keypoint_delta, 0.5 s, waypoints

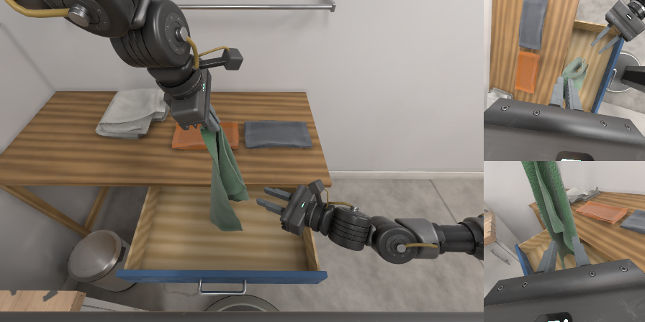R 62 520 285, -81 29 52, 54 1 84, 30. L -59 316 345, 25 93 25, 1 26 -97, 6. Base. Head 0 52. Camera 1519, 0 79 61, 100 0 0

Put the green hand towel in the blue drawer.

R449467441525522537549522530 L501499499498500505499502496 B500500500
